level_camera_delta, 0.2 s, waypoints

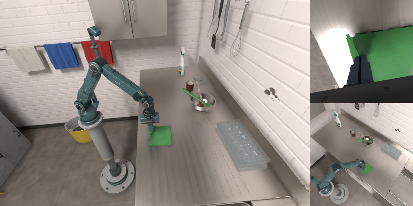R -72 707 627, 0 100 0, 100 0 6, 2. Camera 1647, -4 62 78, 100 7 0

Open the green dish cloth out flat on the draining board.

R518485499500500498498
